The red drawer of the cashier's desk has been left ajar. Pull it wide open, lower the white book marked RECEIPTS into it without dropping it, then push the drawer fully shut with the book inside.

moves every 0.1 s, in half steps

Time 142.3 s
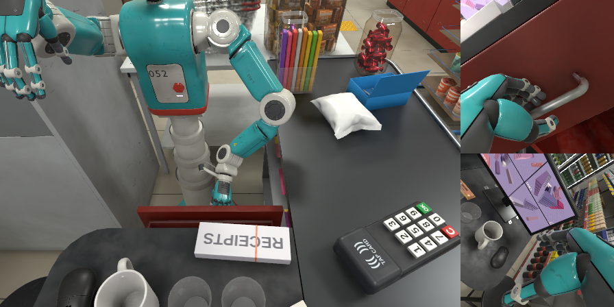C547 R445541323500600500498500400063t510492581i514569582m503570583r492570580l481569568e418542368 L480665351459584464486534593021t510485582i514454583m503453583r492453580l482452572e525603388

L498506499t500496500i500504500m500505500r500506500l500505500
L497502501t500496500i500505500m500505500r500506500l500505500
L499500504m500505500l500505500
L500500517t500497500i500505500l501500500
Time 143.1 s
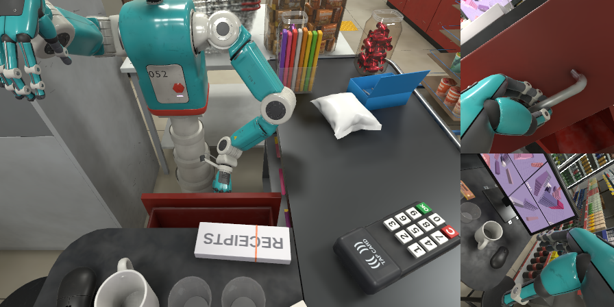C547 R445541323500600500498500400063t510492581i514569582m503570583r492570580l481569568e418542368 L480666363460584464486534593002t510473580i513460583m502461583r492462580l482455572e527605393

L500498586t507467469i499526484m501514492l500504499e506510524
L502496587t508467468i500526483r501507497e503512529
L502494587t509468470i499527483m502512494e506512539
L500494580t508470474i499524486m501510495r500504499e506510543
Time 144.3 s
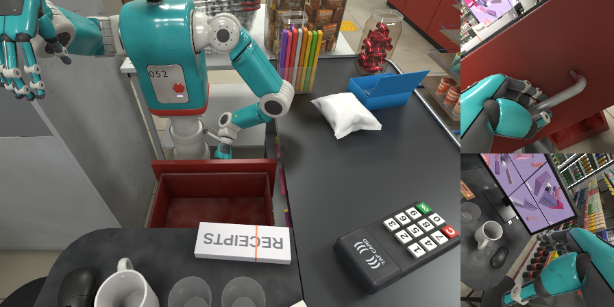C547 R445541323500600500498500400063t510492581i514569582m503570583r492570580l481569568e418542368 L480666390459584464486534593007t509476580i514457582m500460582r492461580l481454572e528610406

Lt501510502i500492500m501490500r500490499
Lt501507502i500497501m503491500l501500500
L500486504i500501500m502497501r500498500
L500468511m501501501
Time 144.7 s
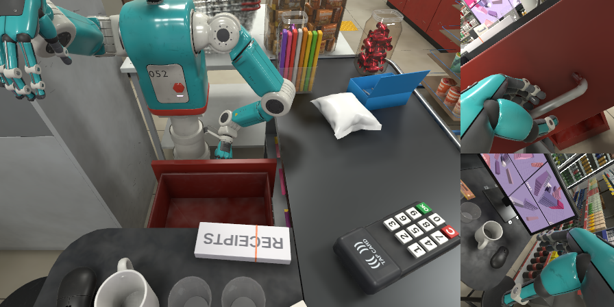C547 R445541323500600500498500400063t510492581i514569582m503570583r492570580l481569568e418542368 L481664391460584464486534593022t509485582i514453583m502451582r492453580l482452572e529609406

L512452513498498499500
L533442513496498499500m500502500
L555436513495498496500
L570432513494498493500t500501500i500498500m500499500r500499500l500498500
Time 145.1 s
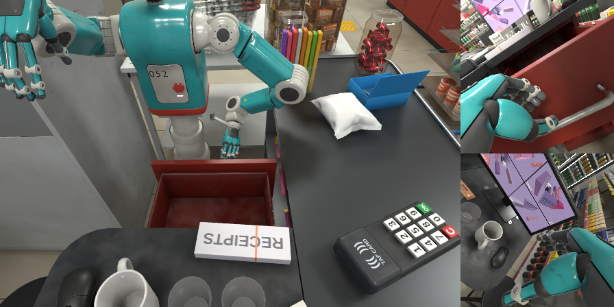C547 R445541323500600500498500400063t510492581i514569582m503570583r492570580l481569568e418542368 L490651394462584461486536592021t510484582i514454582m502454583r492453580l482453572e537601408

L575430502492498493500t500513500i500486500m500487500r500487500l500488500
L574430487492498493500t500523499i500478500m500477500r500479501l499481497
L556442458494498489500i500482500r500480500l500484496
L527458427498502484500i500489499l500491496
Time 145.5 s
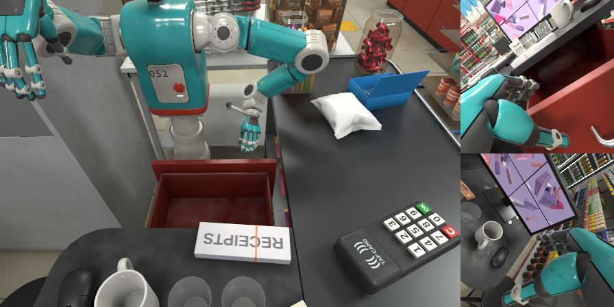C547 R445541323500600500498500400063t510492581i514569582m503570583r492570580l481569568e418542368 L503639389468584457487541590059t509503582i514434583m502434583r491435581l482436570e547581412

L506470405501504481500r500495499l500496498
L496476397501504481500l500498499
L492476396501504481500
L490474397503504482500
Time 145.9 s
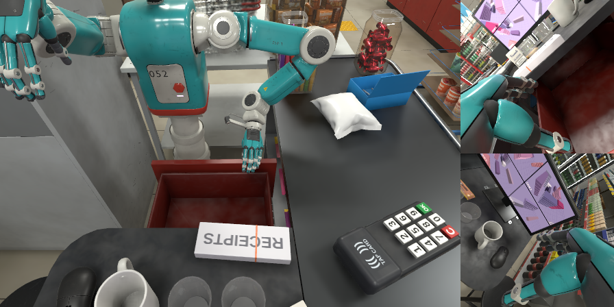C547 R445541323500600500498500400063t510492581i514569582m503570583r492570580l481569568e418542368 L504634368478589459496541591063t510507581i514431582m502431583r491430580l482432568e548575411

L487472398509504482500
L489468399517504483500
L489462399521504485500
L488458400523504486500
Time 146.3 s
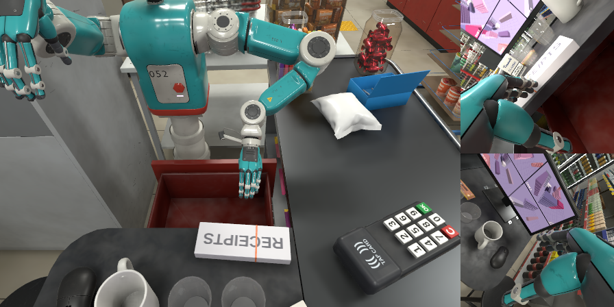C547 R445541323500600500498500400063t510492581i514569582m503570583r492570580l481569568e418542368 L502626342490595472504529596063t510507581i514431582m502431583r491430580l482432568e546577402

L489458405526504484500
L488460411525504486500e464488419
L490466429520504489500
L492476451512502492500
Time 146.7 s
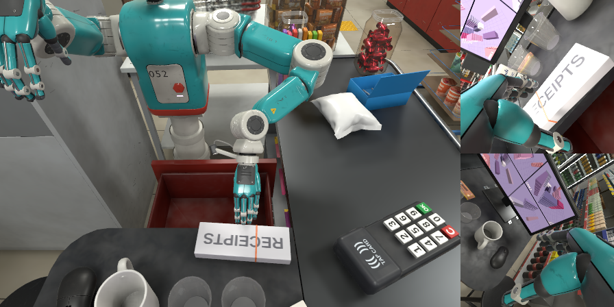C547 R445541322500600500498500400063t510492581i514569582m503570583r492570580l481569568e418542368 L500619324498599488509512599063t510507581i514431582m502431583r491430580l482432568e540575387

L495486474509500495500
hold
L499498502500500500500
hold
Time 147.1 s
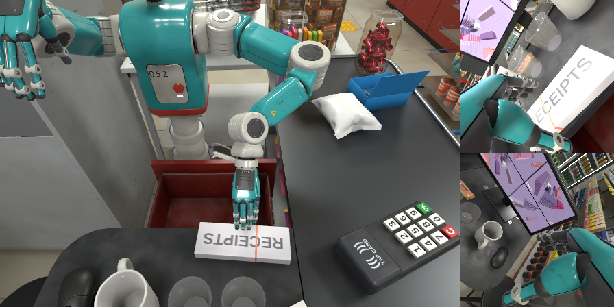C547 R445541323500600500498500400063t510492581i514569582m503570583r492570580l481569568e418542368 L500617322499600491509510599063t510507581i514431582m502431583r491430580l482432568e538574383

hold
Lt500501500i500498500m500499500
Lt501506498i500493497m500496498r500498499l500499500
Lt500511494i500487493m500490495r500493497l499496497
Lt500514490i500484489m500486491r500488493l499492494
Lt499512490i500488490m500486490r500487492l498487488
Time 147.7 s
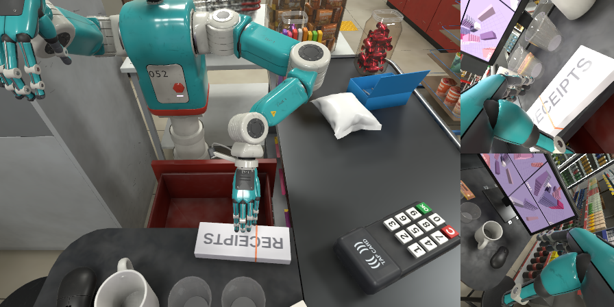C547 R445541323500600500498500400063t510492581i514569582m503570583r492570580l481569568e418542368 L500618322499600490509510599063t510515578i514423578m502424580r491426578l482431567e538574383

Lt500507494i500492493
Li500497496r500493494l499493493
hold
Li500502501m501501501r500500499
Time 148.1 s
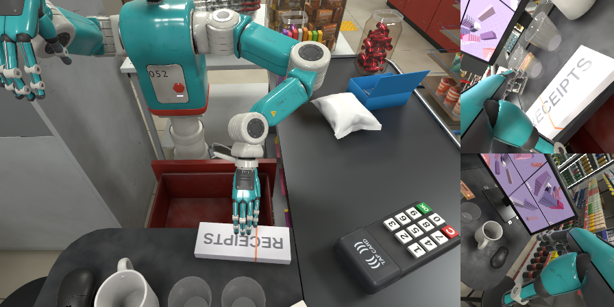C547 R445541323500600500498500400063t510492581i514569582m503570583r492570580l481569568e418542368 L500618322499600490509510599063t510525570i514413570m502413571r491413569l480419557e538574383

L497506492t500496503i500503502r500502502
L497518475t500483510i500510506m500505503
L496532466t500494504i500503502m500502501
L497546469t501480509i500511506m500507503
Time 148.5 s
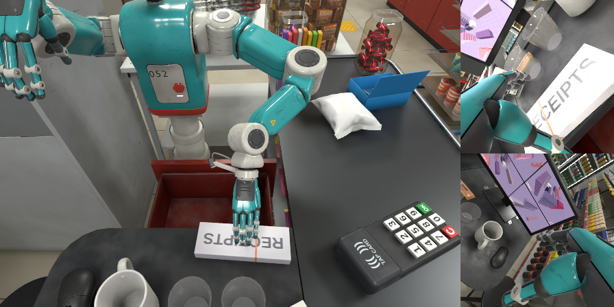C547 R445541323500600500498500400063t510492581i514569582m503570583r492570580l481569568e418542368 L500622317499600491509509599063t510515577i514420575m503416573r491415571l480418556e535576380

L497552480t500508495i500496498m500499500
R498500506 L498548495
L499532504
L499514504
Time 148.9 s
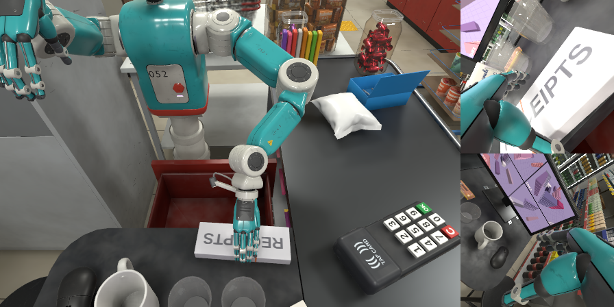C547 R445541323500600500498500400063t510492581i514569582m503570583r492570580l481569568e418542368 L500632314499600491509510599063t510521573i514416573m503415573r491415571l480418556e532581378

hold
Li500501501m500501501r500502501l500501501
Lt500497502m500501500r500504503l501504504
Lt500488507i500507504m500504502
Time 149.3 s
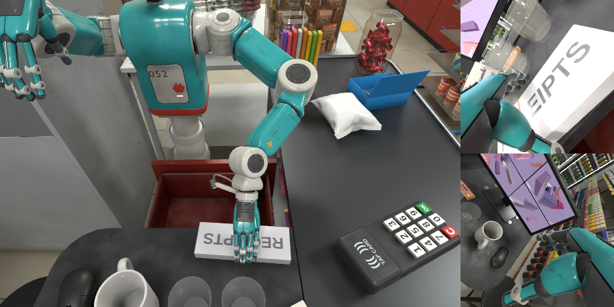C547 R445541323500600500498500400063t510492581i514569582m503570583r492570580l481569568e418542368 L500632314499600490509510599063t510521573i514417574m503416574r491417573l481421559e532581378

L499500504t500498502i500503502m500504503
Lt500491504i500507503m500503501
Lt502471506i500516505m500508502
Lt500497501i500503501m500502500r500502501l500502502
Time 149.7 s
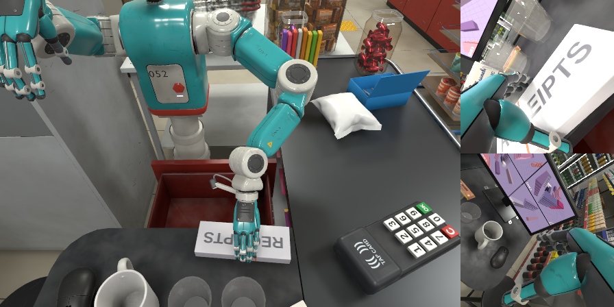C547 R445541323500600500498500400063t510492581i514569582m503570583r492570580l481569568e418542368 L500632314499600490509510599063t510505581i514426578m503423576r491419574l481422560e532581378

Lt501490503i500506503m500504502r500506503l500504504
L497502501t502473501i499519504m500507502
Lt506453495i499526503m500513502
hold
